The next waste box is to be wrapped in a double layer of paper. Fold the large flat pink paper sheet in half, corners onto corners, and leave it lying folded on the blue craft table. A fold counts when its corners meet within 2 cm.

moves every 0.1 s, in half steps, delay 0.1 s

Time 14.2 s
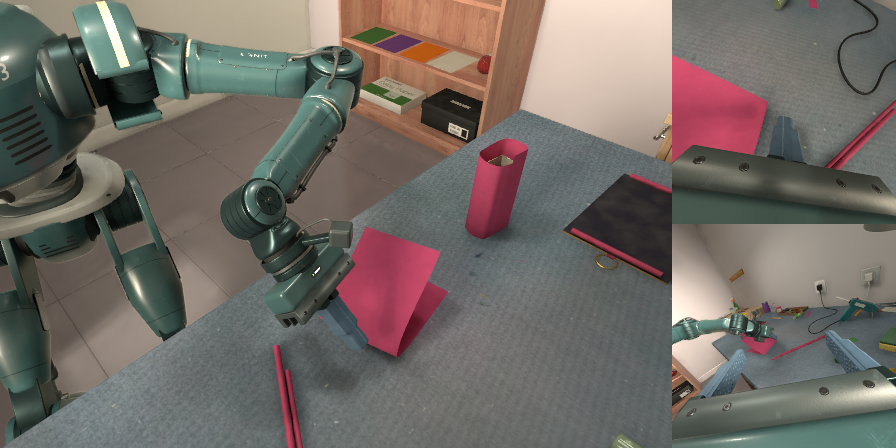C541 R407590313600508499499510401110e316645341 L504632336556574462444500417000e498585428

hold
hold
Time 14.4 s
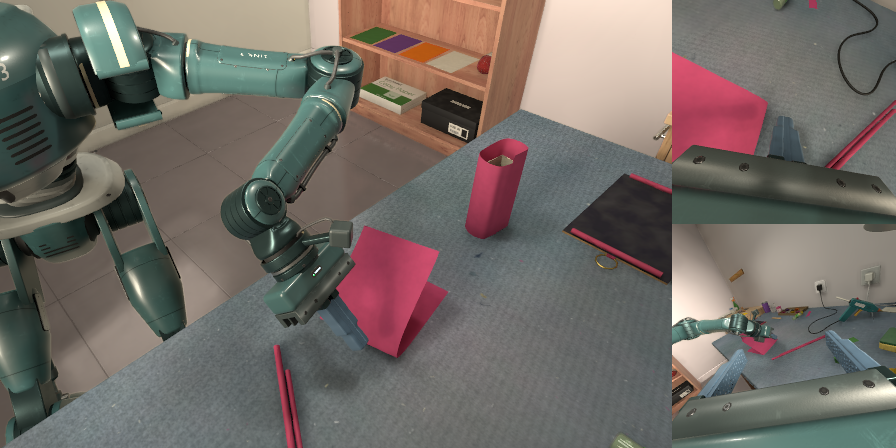C541 R407590313600508499499510401110e316645341 L504632336556574462444500417000e498585428

hold
L519502502
L538504503
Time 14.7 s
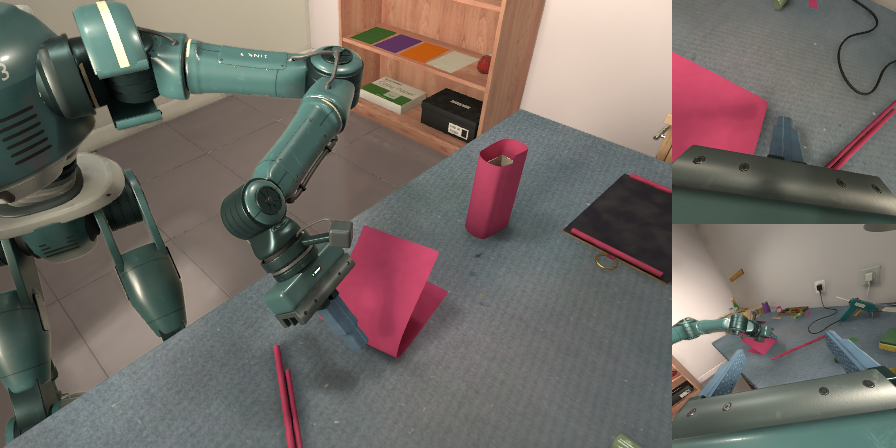C541 R407590313600508499499510401110e316645341 L504632336556574462444500417000e498585428

L545510506
L545518506
